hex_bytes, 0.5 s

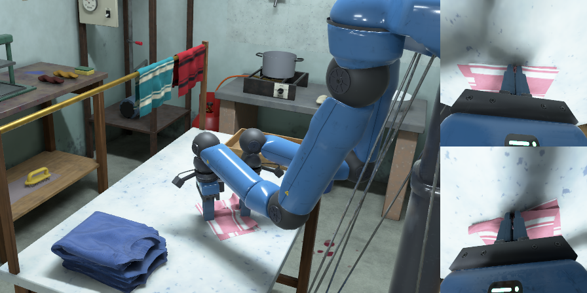R 108 744 1265, -3 100 -1, 25 -1 -97, 8. L 1 744 1232, 7 100 3, -24 -1 97, 6. Base. Camera 759, 2 39 92, 100 -5 0

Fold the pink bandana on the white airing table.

7A182B63C8157E3769FFF8157F96277E789C76FEC5800800800
